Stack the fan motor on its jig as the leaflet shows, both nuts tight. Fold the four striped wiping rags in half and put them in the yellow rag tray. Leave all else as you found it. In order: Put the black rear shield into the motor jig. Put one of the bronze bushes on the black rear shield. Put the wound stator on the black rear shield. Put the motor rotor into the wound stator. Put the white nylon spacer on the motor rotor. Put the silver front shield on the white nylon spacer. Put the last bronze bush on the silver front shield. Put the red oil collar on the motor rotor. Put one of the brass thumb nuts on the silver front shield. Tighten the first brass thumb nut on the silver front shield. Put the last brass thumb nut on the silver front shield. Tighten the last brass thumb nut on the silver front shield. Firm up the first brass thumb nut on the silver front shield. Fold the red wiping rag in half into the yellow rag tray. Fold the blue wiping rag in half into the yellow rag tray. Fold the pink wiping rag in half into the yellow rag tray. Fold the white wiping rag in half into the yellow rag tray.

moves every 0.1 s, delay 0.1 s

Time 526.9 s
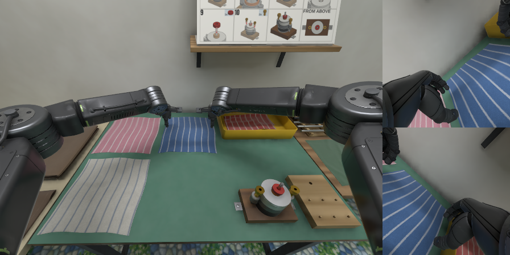C541 R523602378500600506499494600044t512511605i517568605m503568606r490568602l477570592e579540303 L474602379500600506501506400043t512488604i518433605m503432605r489432602l477430592e418551302 E500540

R499526500 L499526500
R500521499 L499521500e506507502
R500516499 L499516499e504505502
R500512499 L500511499e503504502
R500510499 L500509499
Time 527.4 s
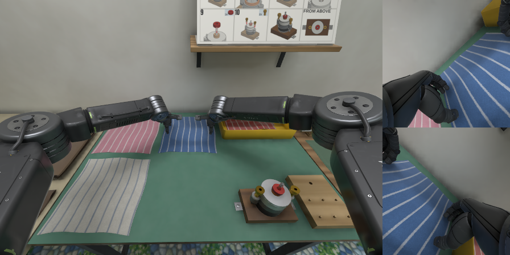C541 R523612379500600502499498600044t512511605i517568605m503568606r490568602l477570592e576545305 L474612380500600502501502400043t512488604i518433605m503432605r489432602l477431592e419555303 E500540

R500509499 L500509499
R500508499 L500509499
R500508499 L500508499
hold
L500503499
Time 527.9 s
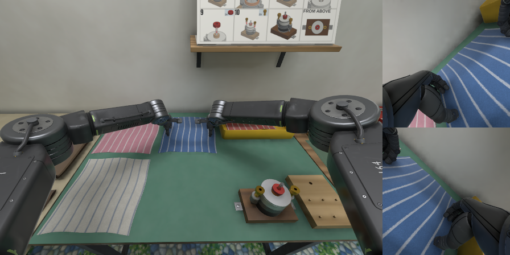C541 R523616379500600502499498600044t512511605i517568605m503568606r490568602l477570592e576547305 L474616380500600502501502400043t512488604i518433605m503432605r489432602l477430592e420557303 E500540

Rt500499500
R500503499
Lt501501500
Lt501501501
Rt500502500i500497500m500497500r500497500l500497500 Lt501497500i500502500m500502500r500503500l500502500
Rt500505500i500495500m500494500r500495500l500495500 Lt500495500i500505500m500505500r500505500l500504500
Rr500495500l500495500 Ll500504500
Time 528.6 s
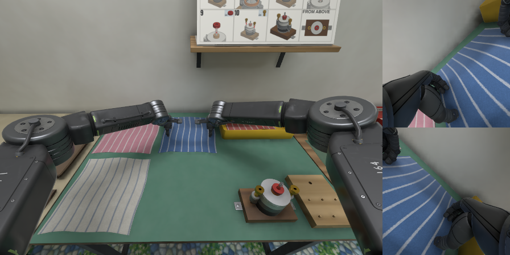C541 R523616379500600502499498600043t512512605i517568605m503568606r490568602l477569592e576548306 L474616380500600502501502400043t512488604i518433605m503433605r489433602l477431592e420557304 E500540

Ri500495500m500494500r500495500l500495500 Li500505500m500505500r500505500l500504500
Rt501505500i500495500m500494500r500495500l500495500 Lt500495500i500504500m500505500r500505500l500504500
Ri500495500m500494500r500495500l500495500 Li500504500l500504500
Rt501506500i500495500m500494500r500495500l500495500 Lt501500500i500504500m500505500r500504500l500505500
Ri500495500m500494500r500495500l500495500 Li500504500m500505500r500504500l500505500
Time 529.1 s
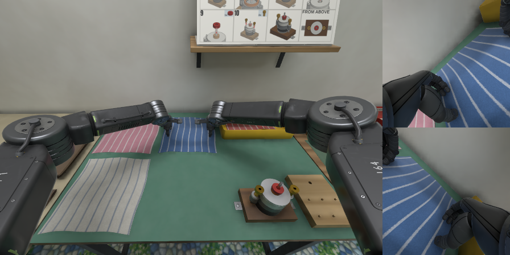C541 R523616379500600502499498600035t512513605i517560605m503560606r490560602l477562592e575548306 L474616380500600502501502400035t512487604i518440605m503439605r489440602l477437592e420557304 E500540

Ri500495500m500494500r500495500l500495500 Li500504500r500504500l500505500
Rt501502499i500494500m500493499r500495500l500495500 Li500504500m500505500r500504500l500505500
Ri500494500m500493499r500494500l500495500 Li500504500m500505500r500504500l500506500
Ri500494500m500498499r500494500l500495500 Li500504500m500505500r500504500l500506500
Ri500494500r500494500l500495500 Li500504500m500505500r500504500l500506500
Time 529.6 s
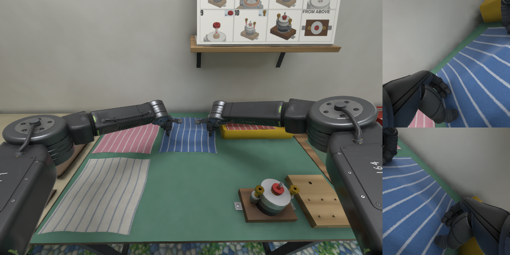C541 R523616379500600502499498600027t512513605i517552606m503554606r490552602l477554592e576548306 L474616380500600502501502400030t512488604i518446605m503445605r489446602l476445592e420557304 E500540

Rt500502500i500494499r500494500l500495500 Li500504500m500501499r500504500l501506500
Ri500492499r500494500l500495500 Li500504500m500501499r500504500l501506500
Rt500508499i500494498m500497499r500497500 Li500504500r500504500l500506500
Rt501520496i500488495m501494498r500498499l501497500 Li500504500r500504500l500506500
Rt503530491i499483492m501491497r500498499 Li500505500r500505500l500506500
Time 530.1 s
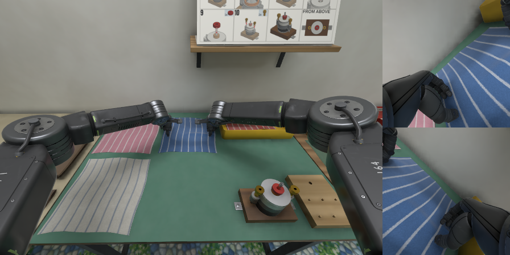C541 R523616380500600503499497600022t513515604i517548606m503553605r490544603l476546592e576547306 L474616380500600502501502400026t512488604i518452605m503447605r489452602l477454592e420557304 E500540

Rt503527490i499485493m501491497r500496498l500498500 Li500506500r500505500
Ri499488496m500493498l500497500 Li499506499m500499500r500505500
Rt503516493m500494498l500496500 Lt500490500m500501500r501500500l500497500
Rt503513495i499488495m500495499l500496500 Lt501479497i499510496m500504499r501500500
Rt504514494i499487494m500495499r500499500 Lt503468491i499516492m500508497
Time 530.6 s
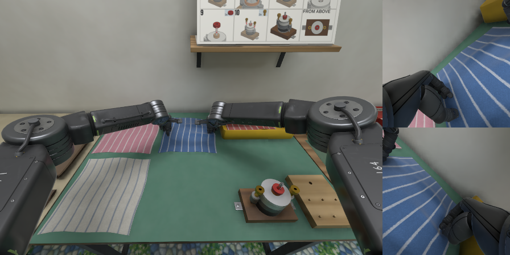C541 R523617379500600502499498600000t511537599i516537603m504543602r490541601l476543592e576548306 L474616380500600503501503400025t513488604i518455606m503447605r489458602l477460592e420557304 E500540

Rt502495505i501501501m500500503r500498501 Lt503466488i498516492m501509497r500501500l500499500
Rt503496505m500499502 Lt503477491i499511495m501508498r500503500l500502500
Rt503498504m500498502r500498501
Rt503502502m500497501 Lt504483493i498513494m500504500r500503500l500503500
R501500499t502504501m500496500 L500500499t505482492i498514492m500504499
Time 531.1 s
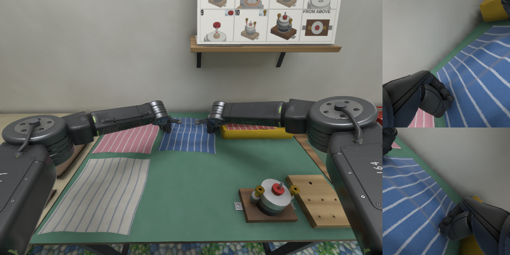C541 R523616379500600502499498600000t510534604i518539604m504541605r490539602l476540592e576548306 L474617380500600502501502400000t511466601i517463604m504457602r490460602l476458592e420558304 E500540

Rt502505500 Lt505481491m500505499
Rt502507499 L500499499m500505499r500501500
Rt504514495i499494498m500496498 Lt506481492m500506499
Rt505524489i498488494m501493496 Lm500506498
Rt506531482i498484491m501490494 Lt506481491i498512493
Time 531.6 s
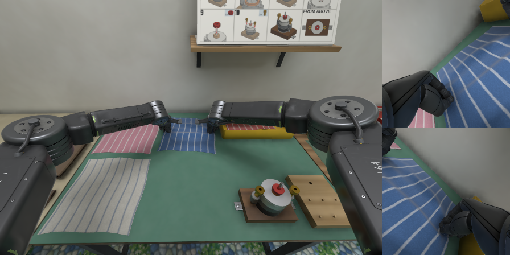C541 R523616379500600502499498600000t510535605i518540605m503540606r490538602l476540592e576547306 L474617380500600502501502400000t510464601i517465603m504458604r490461602l476460592e420557304 E500540

Rt506529483 Lm500507497
Rt505526485i497485492
Lm501507497
Lt506482491
hold
